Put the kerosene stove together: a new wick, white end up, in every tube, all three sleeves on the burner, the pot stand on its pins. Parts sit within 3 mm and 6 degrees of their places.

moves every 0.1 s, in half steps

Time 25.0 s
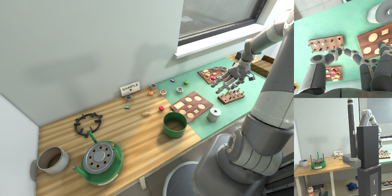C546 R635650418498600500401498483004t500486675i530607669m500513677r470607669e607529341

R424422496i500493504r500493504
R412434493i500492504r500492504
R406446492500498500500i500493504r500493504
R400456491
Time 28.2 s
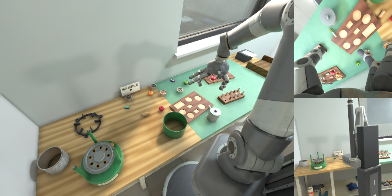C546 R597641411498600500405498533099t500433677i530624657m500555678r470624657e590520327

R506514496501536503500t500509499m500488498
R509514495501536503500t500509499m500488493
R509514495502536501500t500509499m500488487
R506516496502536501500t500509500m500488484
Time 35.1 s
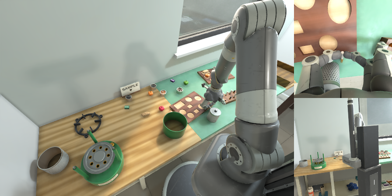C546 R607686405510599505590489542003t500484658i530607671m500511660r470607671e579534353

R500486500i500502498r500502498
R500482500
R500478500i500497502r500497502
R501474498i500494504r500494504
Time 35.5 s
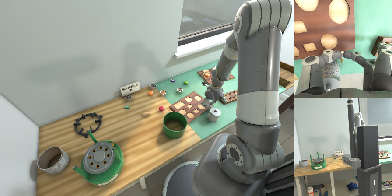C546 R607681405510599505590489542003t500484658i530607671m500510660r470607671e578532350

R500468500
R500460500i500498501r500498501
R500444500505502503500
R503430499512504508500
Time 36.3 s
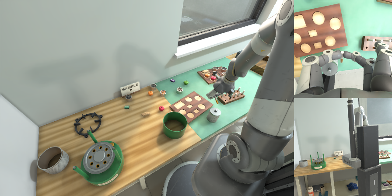C546 R610661406498596528594492534003t500484658i530601674m500510660r470601674e587520328

R528482507527508513500i500495502r500495502
R527488509525506512500
R529492510523504511500i500496501r500496501
R527494509522504511500
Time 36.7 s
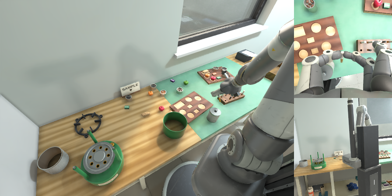C546 R616658409492589545596494529003t500484658i530595676m500510660r470595676e596519322

R525496508522506511500
R525498508522506509500
R529498510525504508500
R532498511529504510500
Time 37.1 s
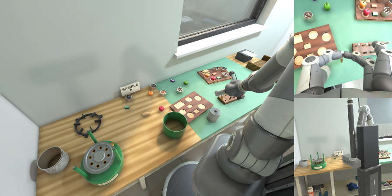C546 R622657411488579560597496524003t500484658i530594676m500510660r470594676e602520323

R536502513532506511500
R539504515533508510500
R539504515533508510500
R538506514536506509500
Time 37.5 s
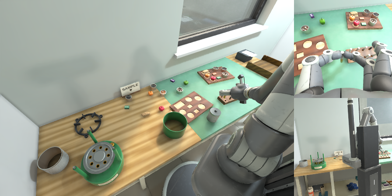C546 R630658414486561578598499519003t500484658i530594676m500510660r470594676e612524329

R540510513536506509500
R542516514534506508500
R541532516527504504500
R537548516519502503500
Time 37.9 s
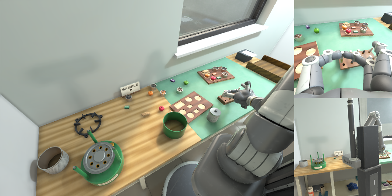C546 R640663418487542590599499515003t500484658i530594676m500510660r470595676e628536339

R524546510512502503500
R508532502
R498518499
hold
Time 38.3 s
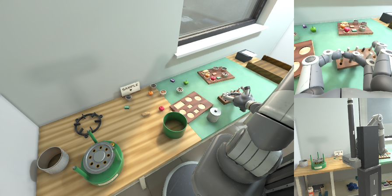C546 R642669419487538591599500514003t500484658i530594676m500510660r470595676e637545345

hold
hold
hold
hold
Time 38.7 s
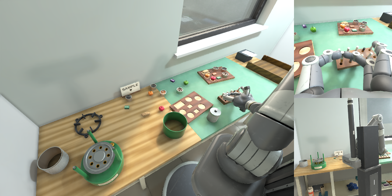C546 R642669419487539591599500514003t500484658i530594676m500510660r470595676e637545345

R498508499
R495514496
R496514498
R498510499
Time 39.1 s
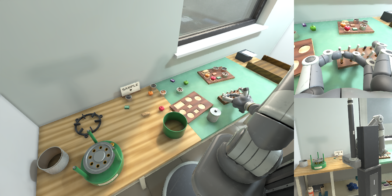C546 R641671419487539591599500514003t500484658i530594676m500510660r470595676e638547346

R500510500
R500512500
R500514500
R500514500
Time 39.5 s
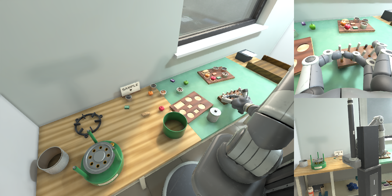C546 R641674419487538591599500514003t500484658i530594676m500510660r470595676e639549348

R501514498
R501514498
hold
hold
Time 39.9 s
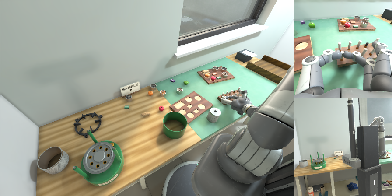C546 R641676418487539591599500514003t500484658i530594676m500510660r470595676e641552349

R498500499
hold
Rm500495497
Rt500501499m500498499
Rt500499500m500501500
Rt500498500m500502500
Rt500496500m500503500
Rt500495500m500504500
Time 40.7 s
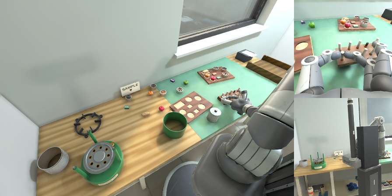C546 R641677418487539591599500514007t500482658i530594676m500513660r470595676e641552349

Rt500493500i500514493m500509500r500511494
Rt500496500i500520489r500517491
R500502500r500523486
Ri500514490r500515490
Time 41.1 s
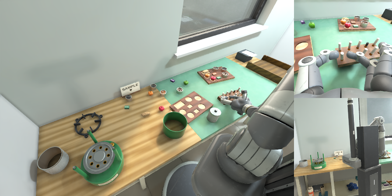C546 R641677418487539591599500514021t500477658i530612667m500521660r470611667e641552349

Ri500511492r500511492
Ri500509493r500507494
Ri500506495r500505496
hold
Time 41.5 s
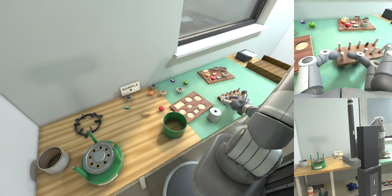C546 R641677418487539591599500514022t500476658i530623658m500521660r470623658e641552349

Rr500502499
R501498498
R501494494
R503488486
